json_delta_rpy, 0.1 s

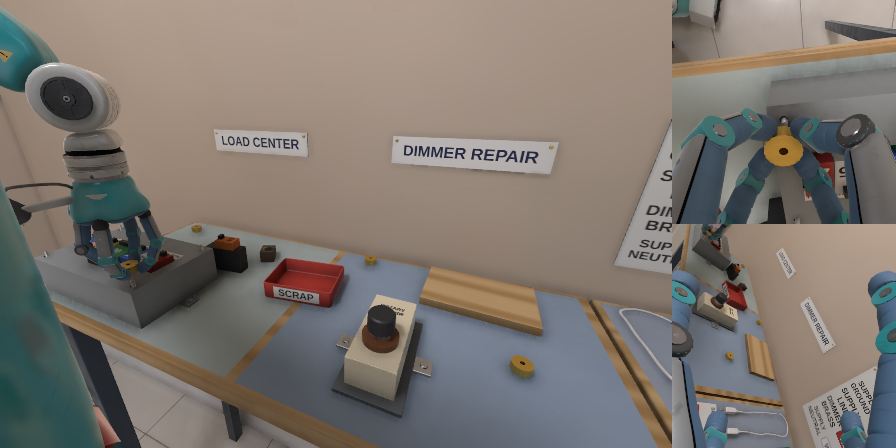R 402 -236 1167, 3 100 -7, 100 -3 5, 126, tips 0 -73 123, 72 0 123, 0 72 123, -72 0 123. L 160 526 946, -1 0 -100, -89 46 1, 17, tips 0 15 122, 15 0 122, 0 -16 122, -16 0 122. Base. Head 48 22. Camera 138 69 1152, 62 69 -37, 74 -67 0

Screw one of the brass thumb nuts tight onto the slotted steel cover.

{"left": {"position": {"x": 0.0, "y": 0.5, "z": -4.6}, "rotation": {"roll": 0.0, "pitch": -0.1, "yaw": 0.4}, "grip": 0.02, "index": {"index_x": 1.2, "index_y": 0.0, "index_z": 1.4}, "middle": {"middle_x": 0.0, "middle_y": -0.5, "middle_z": 1.1}, "ring": {"ring_x": -1.0, "ring_y": 0.0, "ring_z": 0.6}}}
